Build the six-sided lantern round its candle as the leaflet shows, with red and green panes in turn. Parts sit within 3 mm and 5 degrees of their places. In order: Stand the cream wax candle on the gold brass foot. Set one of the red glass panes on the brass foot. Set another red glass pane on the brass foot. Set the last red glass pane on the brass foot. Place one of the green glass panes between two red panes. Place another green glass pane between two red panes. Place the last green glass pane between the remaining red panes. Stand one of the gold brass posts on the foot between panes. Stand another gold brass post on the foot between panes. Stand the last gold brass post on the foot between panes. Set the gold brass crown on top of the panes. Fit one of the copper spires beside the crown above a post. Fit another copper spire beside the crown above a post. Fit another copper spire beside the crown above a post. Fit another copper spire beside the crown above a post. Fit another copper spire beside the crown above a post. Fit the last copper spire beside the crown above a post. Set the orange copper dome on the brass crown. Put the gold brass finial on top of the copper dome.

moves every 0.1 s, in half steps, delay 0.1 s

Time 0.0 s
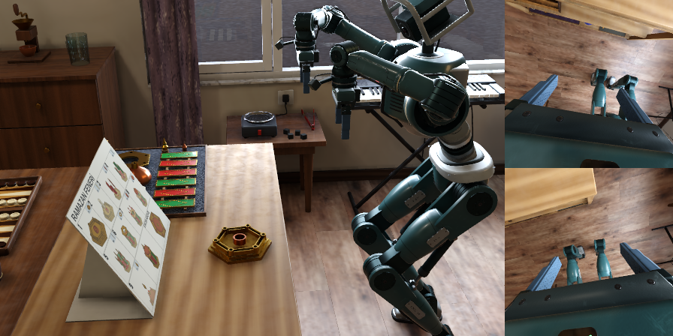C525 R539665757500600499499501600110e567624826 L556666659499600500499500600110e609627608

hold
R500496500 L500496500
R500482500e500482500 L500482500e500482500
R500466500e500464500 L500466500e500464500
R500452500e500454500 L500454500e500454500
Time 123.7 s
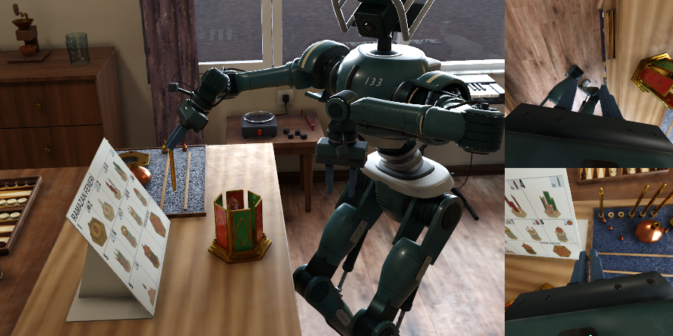C525 R439668642439577481471500596007e473651723 L544674578499600500406499534040e606618534

R567504388500492500500e490484393
R552506381500492500500e495468392
R541506380500492500500e505474392
R535512383498494499500
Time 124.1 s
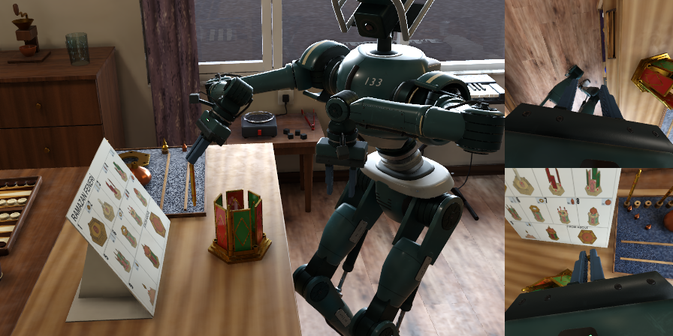C525 R453669618440577478465500594007e471648700 L544674578499600500406499534040e606618534

R532518391498496499500
R530522417500496500500
R525524448
R522528479
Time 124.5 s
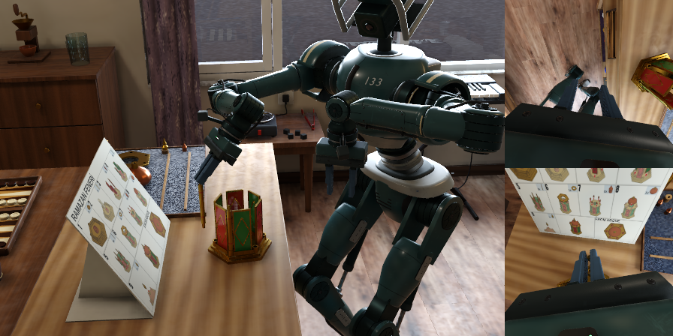C525 R460672595441577477463499593007e475647679 L544674578499600500406499534040e606618534

R520528498
R513518503e498502506
hold
hold
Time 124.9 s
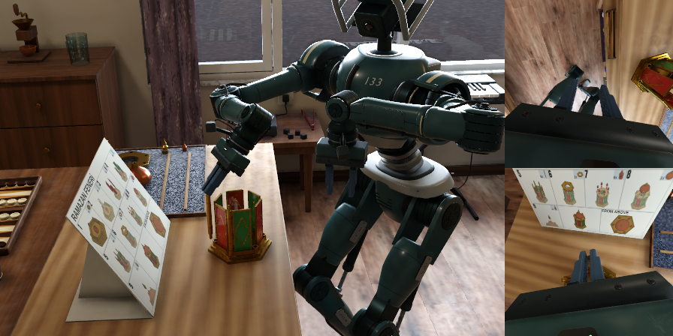C525 R464678593441577476462500592007e476648677 L544674578499600500406499534040e606618534

hold
hold
R502500501
R504500501
R510500500
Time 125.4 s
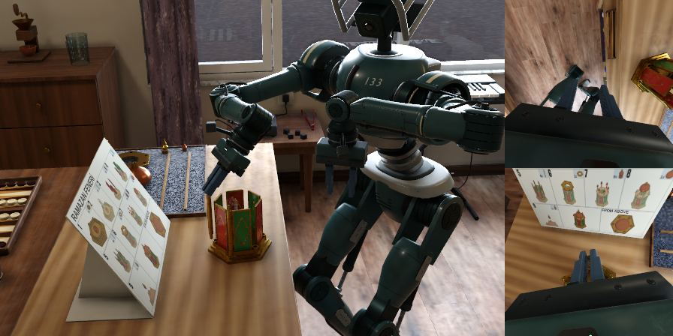C525 R464678593441577476462500592007e476648677 L544674578499600500406499534040e606618534

R510500500
R510502500
R510502500e499496502
R507502501e496488505
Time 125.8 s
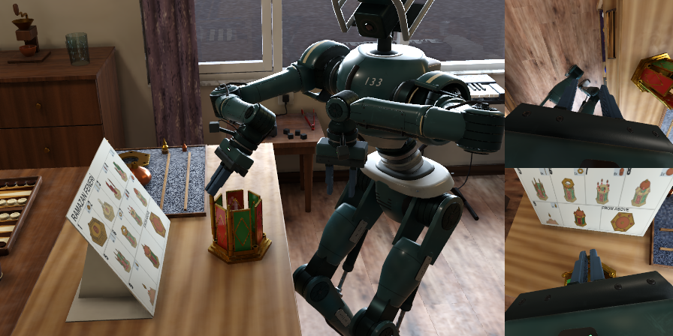C525 R466678593441577476462500592007e476648677 L544674578499600500406499534040e606618534

R504504501e497484500
R502508501e498492503
R500510500e499498502
R500510500
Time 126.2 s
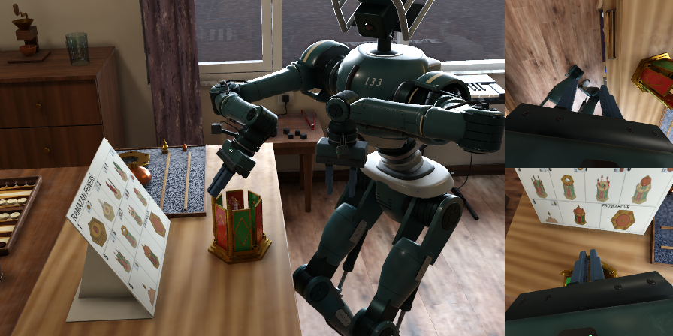C525 R467679593441577476462500592007e476646677 L544674578499600500406499534040e606618534

R500510500
R500510500
R500510500
R500510500
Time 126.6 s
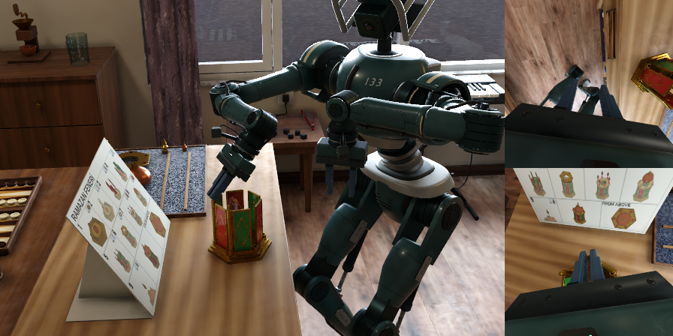C525 R467681593441577476462500592007e476647677 L544674578499600500406499534040e606618534

R500510500
R500508500
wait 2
R500500500
hold
R500500500500500500500
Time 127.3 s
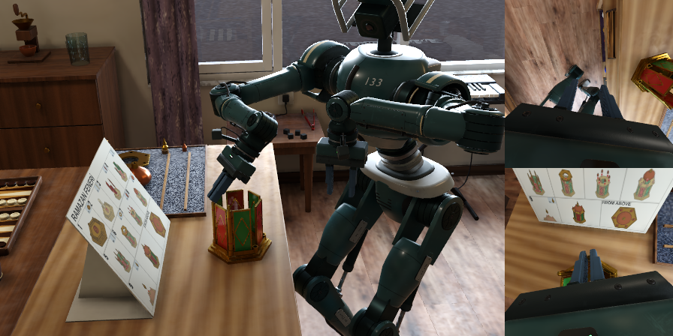C525 R467682593441577476462500592007e476647677 L544674578499600500406499534040e606618534

hold
R500500500500500500513
hold
hold
hold
